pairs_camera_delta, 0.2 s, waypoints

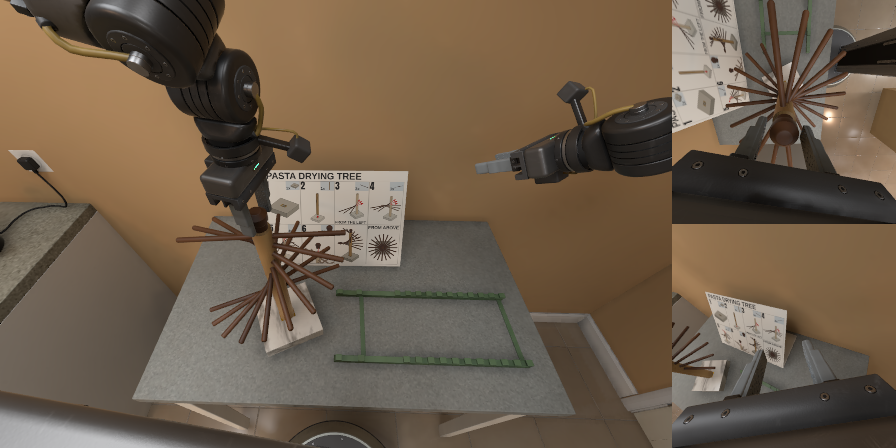R 306 -119 533, -40 -6 91, 85 -39 35, 51. L -131 -12 451, -1 66 75, -28 72 -64, 47. Base. Head 8 48. Camera 745, 0 -67 -74

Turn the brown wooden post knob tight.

R: position x=+0 y=+0 z=-1 | L: position x=+0 y=+0 z=+0 rotation rx=+0.0 ry=-18.0 rz=-20.8 | base forward=+0 left=+0 turn_left=+0.0
